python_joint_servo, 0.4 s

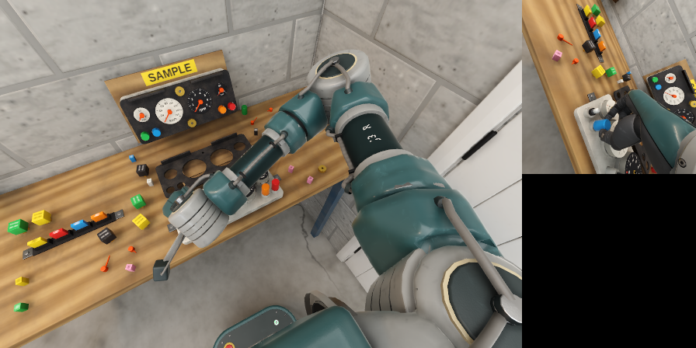R joints 86 27 -114 131 30 -79 79, 400 19 63, 13 -21 -97, 83 56 -1, 9, tips 16 29 124, 16 61 126, 7 45 63, -10 43 56, -22 42 50. Torso joints 736. Base. Camera 118 -33 596, 52 -24 -82, -43 -90 0
arm.servo_j([1.496, 0.475, -1.987, 2.289, 0.522, -1.376, 1.375])
arm.gripper.move(0.009)
arm.move_thumb(0.016, 0.029, 0.124)
arm.move_index(0.016, 0.061, 0.126)
arm.move_middle(0.007, 0.045, 0.063)
arm.move_ring(-0.010, 0.043, 0.056)
arm.move_little(-0.022, 0.042, 0.050)
torso.move(0.736)
base.move(0.000, 0.000, 0.000)

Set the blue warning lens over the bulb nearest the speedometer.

arm.servo_j([1.496, 0.474, -1.987, 2.287, 0.522, -1.375, 1.374])
arm.gripper.move(0.014)
arm.move_thumb(0.016, 0.026, 0.124)
arm.move_index(0.016, 0.064, 0.126)
